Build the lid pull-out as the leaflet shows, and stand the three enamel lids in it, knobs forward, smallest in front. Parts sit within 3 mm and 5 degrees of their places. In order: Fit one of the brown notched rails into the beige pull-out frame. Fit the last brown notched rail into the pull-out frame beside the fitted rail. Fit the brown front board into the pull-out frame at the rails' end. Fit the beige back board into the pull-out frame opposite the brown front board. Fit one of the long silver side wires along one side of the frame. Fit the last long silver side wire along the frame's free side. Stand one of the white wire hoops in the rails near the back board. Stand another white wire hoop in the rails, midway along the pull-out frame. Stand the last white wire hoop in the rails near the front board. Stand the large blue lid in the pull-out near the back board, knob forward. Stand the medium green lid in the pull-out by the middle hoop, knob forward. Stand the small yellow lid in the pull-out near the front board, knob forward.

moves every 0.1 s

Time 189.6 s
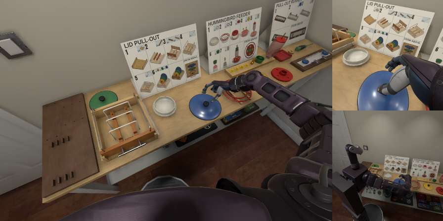C558 R555632355455586477454500589048t513510605i520572605m505571605r492534555l482533550e602577283 E495558

Rt500503500i500498500m500498500r499500500l500499500
Rt501510498i500491499m500491498r500500499l500500499
Rt500492501i500499500m500500501r500500501l500500501
Rm500501500r500500501
R499499500t499491501m500503501
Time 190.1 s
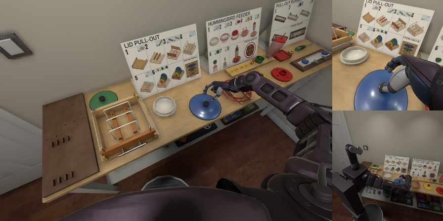C558 R556634355456587477454500589041t513514605i520568605m505567605r492534555l482533550e601578283 E495558

hold
hold
hold
R501515500
R503530500
R503534500
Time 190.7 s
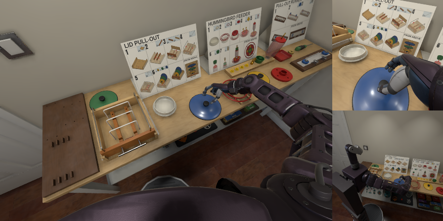C558 R557639356455587477454500589045t512510605i520568605m506568605r492534555l482533550e599581284 E495558

R501528500
R499520499
R499512499
R499506499
hold
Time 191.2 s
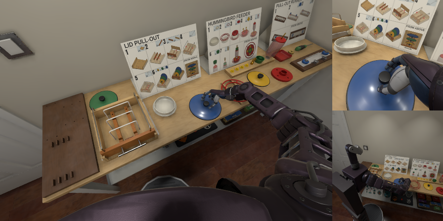C558 R557649356456587477454500589045t512510605i520568605m506568605r492534555l482533550e595587285 E495558

hold
hold
Rt500506500i500495500m500495500
hold
Rt500506500i500495500m500495500
Rt500505500i500495500m500495500
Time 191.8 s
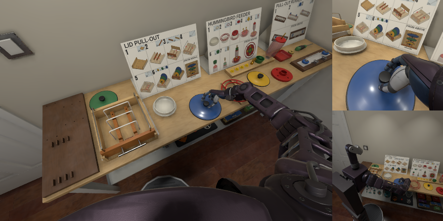C558 R557649356456587477454500589035t513516605i520564605m505564605r492534555l482533550e595587285 E495558

Rt500505500i500495500m500495500
Rt500500499i500495500m500495500
Rt500499500i500494500m500495500
Ri500494500m500499500
Rt501512498i499496499m500496498r500500499l500500499
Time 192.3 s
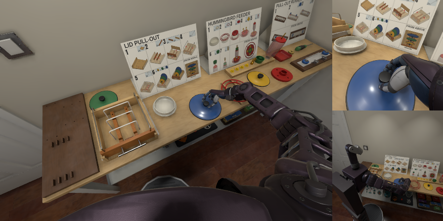C558 R557649356456587477454500589029t512516605i520557606m505557606r492534555l482533550e595587285 E495558

R500499499t502525493i499492497m499491496r500500497l501500498
Rt503532488i498488495m499487494
Rt503529489i498486495l501500498
Rt502520494i498487496m500489496r500500498l501500498
Rt502518495m500490497r500500498
Rr500500498l500500498
